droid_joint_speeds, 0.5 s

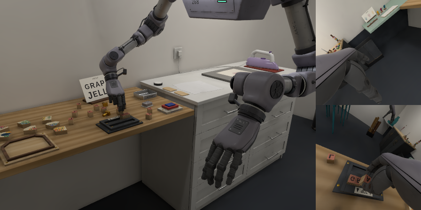R joints -32 51 104 84 -59 -81, 218 -402 76, -6 -2 -100, 23 97 -3, 21, tips 15 28 124, 22 64 125, 5 64 125, -12 43 55, -28 40 51. L joints -26 17 125 9 -62 11, 347 327 166, 0 0 -100, -100 0 0, 96, tips 15 12 123, 26 -105 124, 5 -106 125, -16 -106 122, -40 -102 103. Torso joints 647. Base. Camera 829 673 544, -58 -74 -35, -79 61 1

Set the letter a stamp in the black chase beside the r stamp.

[0.19, -0.12, -0.11, -0.05, -0.35, -0.42, 0.94, 0.000, 0.000, 0.000, 0.000, 0.000, 0.000, 0.000, 0.000, 0.000, 0.000, 0.000, 0.000, 0.000, 0.000, 0.000, 0.00, 0.00, 0.00, 0.00, 0.00, 0.00, 0.00, 0.000, 0.000, 0.000, 0.000, 0.000, 0.000, 0.000, 0.000, 0.000, 0.000, 0.000, 0.000, 0.000, 0.000, 0.000, 0.000, 0.000, 0.000, 0.000]
